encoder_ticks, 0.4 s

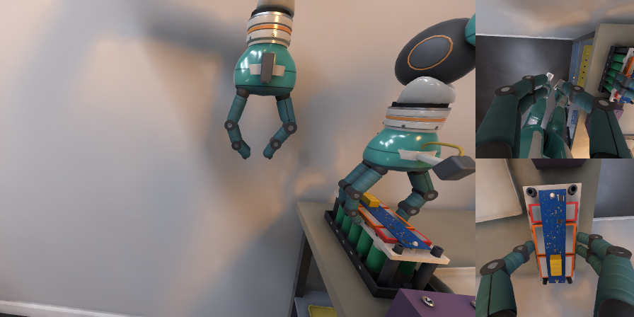R joints 104 33 -97 79 101 -69 -54, 509 -30 83, 1 0 -100, -46 89 0, 62, tips 0 -39 145, 12 40 146, -12 40 146. L joints 110 63 -93 111 -76 79 5, 426 166 189, -1 6 -100, 46 -89 -6, 22, tips 0 20 146, 12 -19 146, -12 -18 146. Torso joints 473. Base. Head 33 20. Camera 186 51 266, 79 51 -34, 54 -84 0
3226,2421,947,2942,3202,1261,1438,62,0,-39,145,12,40,146,-12,40,146,3303,2764,992,3313,1179,2949,2110,22,0,20,146,12,-19,146,-12,-18,146,473,0,0,2048,2424,2274

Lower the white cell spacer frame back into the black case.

3224,2420,944,2940,3201,1265,1439,47,0,-19,141,12,24,144,-12,23,144,3304,2764,992,3313,1180,2949,2110,23,0,22,146,12,-21,146,-12,-21,146,473,0,0,2048,2422,2275
